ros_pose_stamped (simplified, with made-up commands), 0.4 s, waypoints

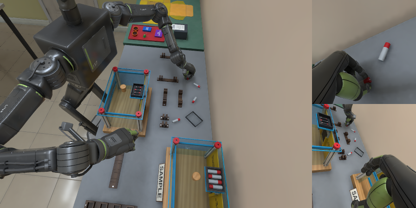R 392 -324 311, 4 9 -100, 42 90 9, 64, tips 15 7 124, 23 86 125, 7 86 125, -10 40 66, -21 39 60. L 484 361 15, 0 0 -100, -80 -61 0, 1, tips 15 -36 124, 16 -59 125, 6 -44 68, -10 -40 60, -21 -40 54. Base. Camera 565 -474 892, -19 52 -83, 92 38 3
right_pose: {position: {x: 0.3917, y: -0.3237, z: 0.3112}, orientation: {x: 0.217, y: 0.975, z: 0.046, w: 0.008}}
right_gripper: {position: 0.0643}
right_thumb: {thumb_x: 0.0147, thumb_y: 0.0070, thumb_z: 0.1241}
right_index: {index_x: 0.0231, index_y: 0.0862, index_z: 0.1254}
right_middle: {middle_x: 0.0067, middle_y: 0.0865, middle_z: 0.1253}
right_ring: {ring_x: -0.0103, ring_y: 0.0403, ring_z: 0.0660}
right_little: {little_x: -0.0211, little_y: 0.0394, little_z: 0.0598}
left_pose: {position: {x: 0.4841, y: 0.3612, z: 0.0150}, orientation: {x: -0.896, y: 0.444, z: 0.002, w: 0.001}}
left_gripper: {position: 0.0010}
left_thumb: {thumb_x: 0.0148, thumb_y: -0.0357, thumb_z: 0.1240}
left_index: {index_x: 0.0161, index_y: -0.0594, index_z: 0.1252}
left_middle: {middle_x: 0.0065, middle_y: -0.0440, middle_z: 0.0677}
left_ring: {ring_x: -0.0096, ring_y: -0.0399, ring_z: 0.0596}
left_little: {little_x: -0.0210, little_y: -0.0396, little_z: 0.0541}
base: {forward: 0.0000, left: 0.0000, turn_left: 0.000}

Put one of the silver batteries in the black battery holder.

right_pose: {position: {x: 0.3914, y: -0.3247, z: 0.3114}, orientation: {x: 0.217, y: 0.975, z: 0.046, w: 0.008}}
right_thumb: {thumb_x: 0.0146, thumb_y: 0.0066, thumb_z: 0.1241}
right_index: {index_x: 0.0229, index_y: 0.0867, index_z: 0.1254}
right_middle: {middle_x: 0.0066, middle_y: 0.0869, middle_z: 0.1253}
right_ring: {ring_x: -0.0104, ring_y: 0.0403, ring_z: 0.0659}
right_little: {little_x: -0.0215, little_y: 0.0394, little_z: 0.0590}
left_pose: {position: {x: 0.4825, y: 0.3575, z: 0.0678}, orientation: {x: -0.898, y: 0.440, z: 0.002, w: 0.001}}
left_gripper: {position: 0.0000}
left_thumb: {thumb_x: 0.0159, thumb_y: -0.0476, thumb_z: 0.1200}
left_index: {index_x: 0.0175, index_y: -0.0481, index_z: 0.1207}
left_middle: {middle_x: 0.0065, middle_y: -0.0441, middle_z: 0.0632}
left_ring: {ring_x: -0.0105, ring_y: -0.0411, ring_z: 0.0564}
left_little: {little_x: -0.0210, little_y: -0.0406, little_z: 0.0521}
base: {forward: -0.0006, left: -0.0004, turn_left: 0.000}
